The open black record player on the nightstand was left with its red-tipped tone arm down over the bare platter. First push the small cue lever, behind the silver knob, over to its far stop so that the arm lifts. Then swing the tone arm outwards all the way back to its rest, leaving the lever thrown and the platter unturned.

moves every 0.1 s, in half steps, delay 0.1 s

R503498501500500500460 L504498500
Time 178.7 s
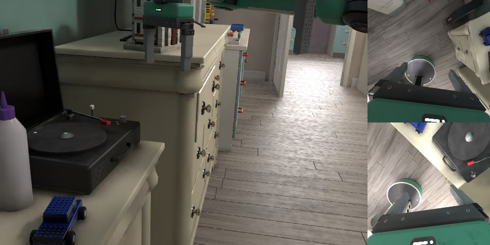C519 R492541458501600500433500574110e532499541 L547518354500600500432500573110e629474311

R496502506501502502460
R487506516499508503460
R471516531498514505460 L502498499
R456524547497520508460
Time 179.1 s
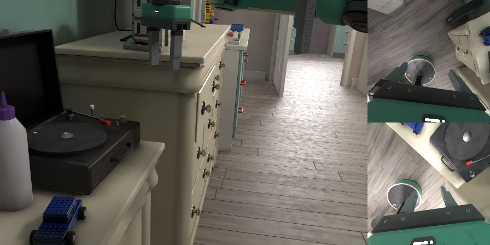C519 R490542461499600500435500576052e532500542 L547518354500600500432500573110e629474311

R444532559497526510460
R438536567498530512500
R433536569496530512500
R431536570496532512500
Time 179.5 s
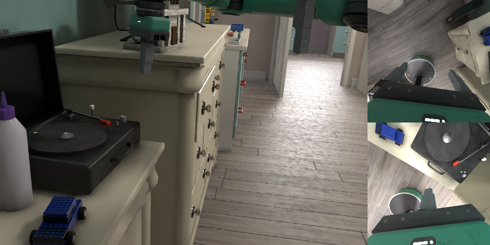C519 R477550473492600499451497587000e537503547 L547518354500600500432500573110e629474311

R431536570496532512500
R433538571499532513500
R433538571497530514500
R432538572496530512500
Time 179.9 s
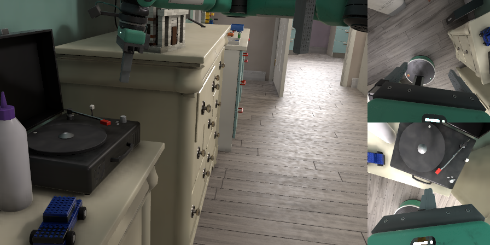C519 R463558489484599500472496596000e541505550 L547518354500600500432500573110e629474311

R432538572496532512500
R431536570497532514500
R431538570499532513500
R431536570498532512500
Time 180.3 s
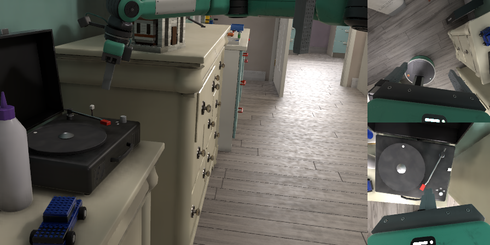C519 R448567504475597502495497600000e542505551 L547518354500600500432500573110e629474311

R435536569496530512500
R438534565496528512500
R448528555497524510500
R462518541498518507500
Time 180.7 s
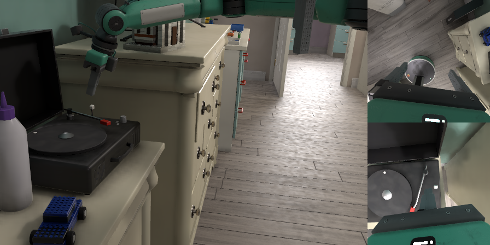C519 R435575519469595506516499599000e538504548 L547518354500600500432500573110e629474311

R476510522500512506500
R491502510
hold
hold
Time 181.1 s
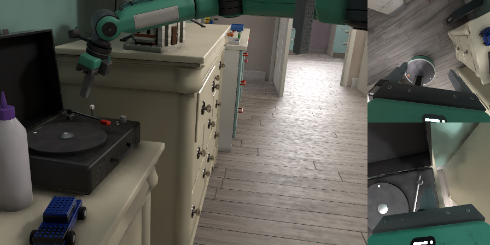C519 R430577523467594508523500597000e536504545 L547518354500600500432500573110e629474311

hold
R502498499
hold
R502500499
R503512501
R501528502
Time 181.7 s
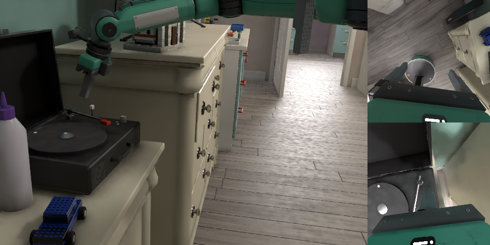C519 R430577523467594508523500597000e535504545 L547518354500600500432500573110e629474311

R500540504
R500542504
R508530503
R516516498 L504498500
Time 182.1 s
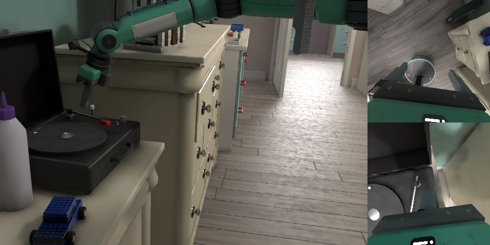C519 R429586524467594508523500597000e534504543 L547518354500600500432500573110e629474311

R523504498
R526498494
R526498496
R524498495
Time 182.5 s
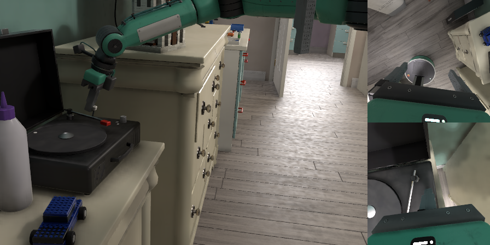C519 R434588523466594508523500597000e535504545 L547518354500600500432500573110e629474311

R524496495
R522496496
R514496497
hold
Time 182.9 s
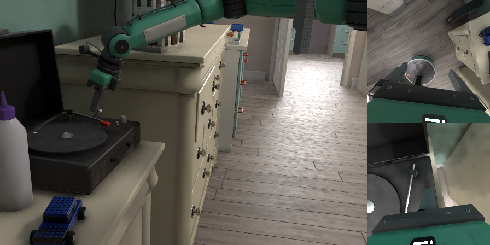C519 R437588523466594508523500597000e538504548 L547518354500600500432501573110e629474311

hold
R507496497
R502494499
R496490500
R497474493
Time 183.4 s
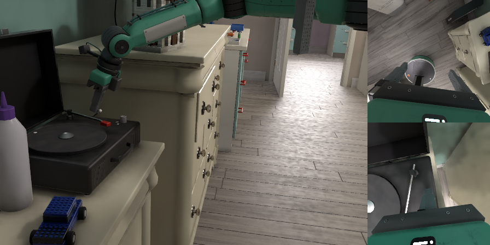C519 R437587523466594508523499597000e538504548 L547518354500600500432500573110e629474311

R505462479
R518468454
R529482433
R537494414
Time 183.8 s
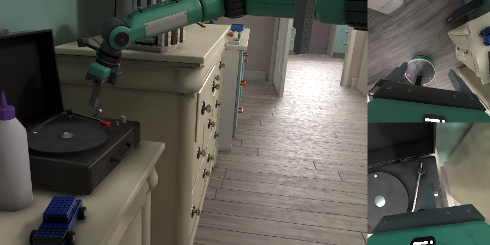C519 R437582518466594508523500597000e539504548 L547518354500600500432500573110e629474311

R541496407
R540496409
R536498417
R528508435
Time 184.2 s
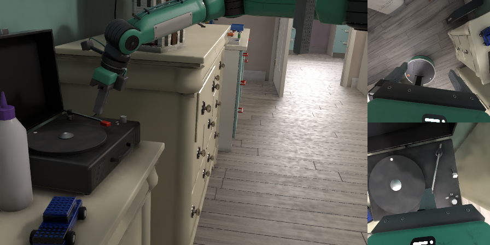C519 R445582498466594508523500597000e537504546 L547518354500600500432500573110e629474311

R519518456
R511528479
R506530493
R504520499
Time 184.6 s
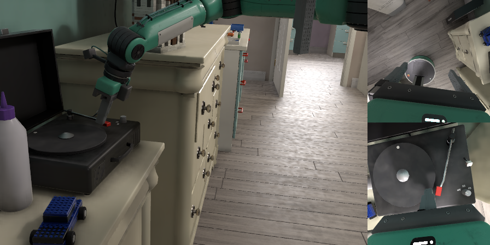C519 R448587490466594508523499597000e534504543 L547518354500600500432500573110e629474311

R504506499
hold
hold
hold
hold
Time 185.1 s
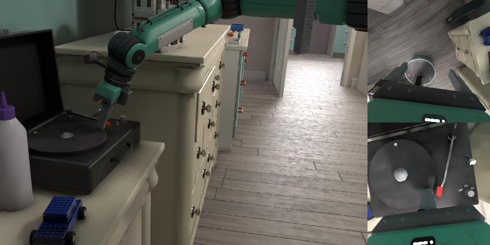C519 R449589489466594508523500597000e533504543 L547518354500600500431500573110e629474311

hold
hold
R504494500
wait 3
R506496509
R508496516
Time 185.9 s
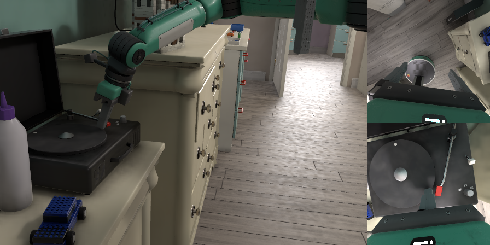C519 R449588490466594508523500597000e533504543 L547518354500600500432500573110e629474311

R513496523
R517498526
R518498529
R518498529
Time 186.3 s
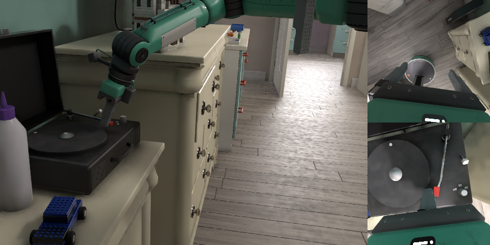C519 R451588494466594508523500597000e536504546 L547518354500600500432500573110e629474311

R517496532
R516496530
R513496527
R510498520e513506510
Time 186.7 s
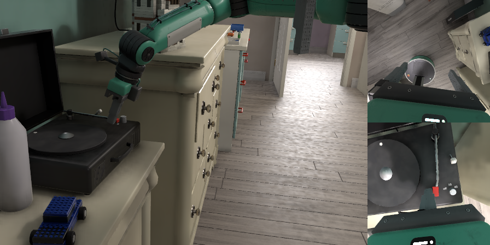C519 R454588499466594508523500597000e541504550 L547518354500600500432500573110e629474311

R507498517
R505496513
hold
R504496505500502500500
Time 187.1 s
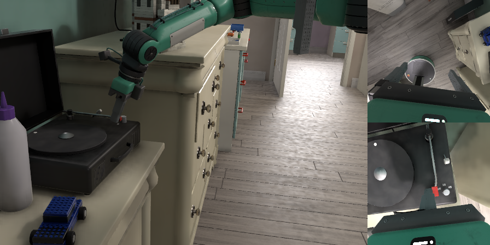C519 R455588503467594508522500597000e543504552 L547518354500600500432500573110e629474311

hold
L504498500
R503496503
R503496497
R502494488
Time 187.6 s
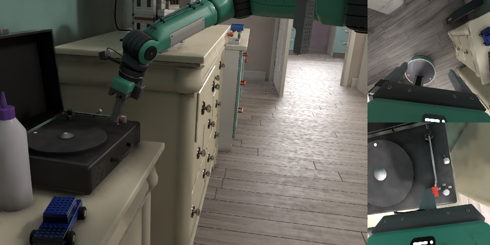C519 R455588504466594508523500597000e543504552 L547518354500600500432500573110e629474311

R504482483
R508468482
R516448481
R524428478500500500540 L503498501
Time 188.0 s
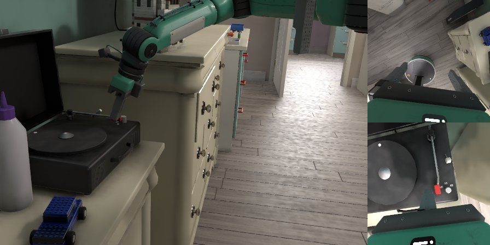C519 R456585501467594508523500597000e543504552 L547518354500600500432500573110e629474311

R528416478500500500540
R530412478500500500540e512506508 Le494502502
R527416476500500500540e506508504
R524424478500500500540
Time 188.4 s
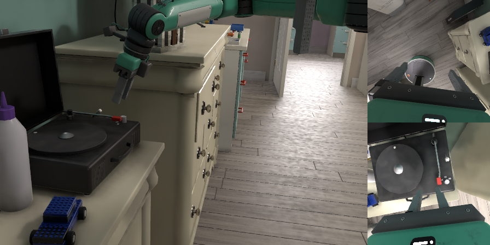C519 R461570496467594508523500597044e546504555 L547518354500600500431500573110e629474311

R520446486500500500540 L504500499
R513462490500500500526
R507480495
hold
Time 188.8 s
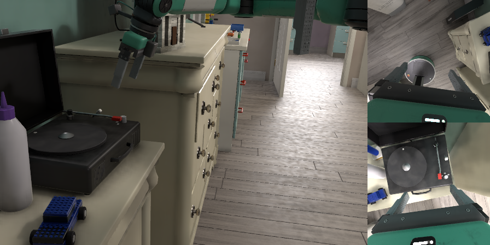C519 R464558493467594508523500597110e547505555 L547518354500600500431500573110e629474311

hold
hold
R504496500
hold
hold
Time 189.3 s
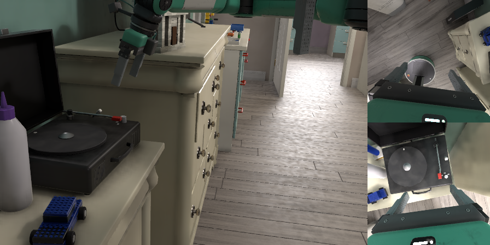C519 R464557492467594508523500597110e547505555 L547518354500600500432500573110e629474311

hold
hold
hold
hold
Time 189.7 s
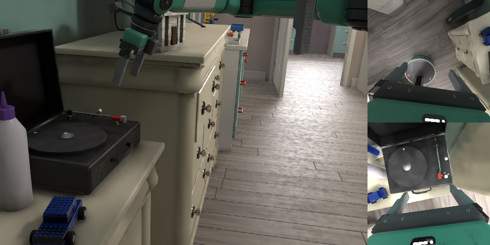C519 R464557492467594508523500597110e547505555 L547518354500600500432500573110e629474311

hold
hold
hold
hold
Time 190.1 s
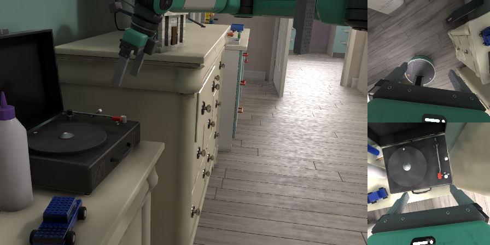C519 R464557492467594508523500597110e547505555 L547518354500600500432500573110e629474311

done
